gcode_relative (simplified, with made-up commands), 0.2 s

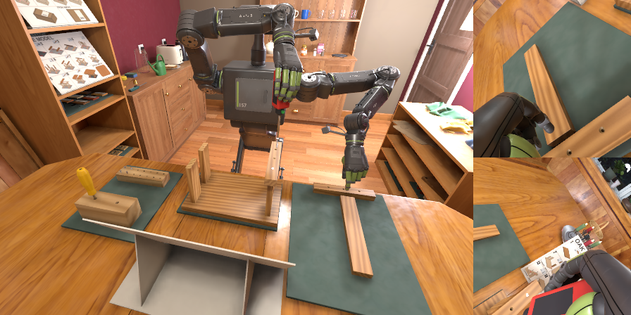R 370 144 1173, 11 -11 -99, 90 43 6, 36, tips 6 20 123, 21 69 125, 5 73 126, -13 76 121, -29 82 110. L 313 401 845, -1 6 -100, -100 -2 1, 32, tips 15 -14 124, 15 -80 125, 6 -43 74, -10 -40 66, -21 -39 59. Base. Camera 1055 164 1397, -81 -20 -56, -24 97 0

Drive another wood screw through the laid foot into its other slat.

T1 G91 G1 X-0.1 Y-0.7 Z-2.8 A0.0 B0.1 C0.5 S20.6
T2 G91 G1 X-0.3 Y0.1 Z0.1 A0.0 B0.0 C0.0 S32.9
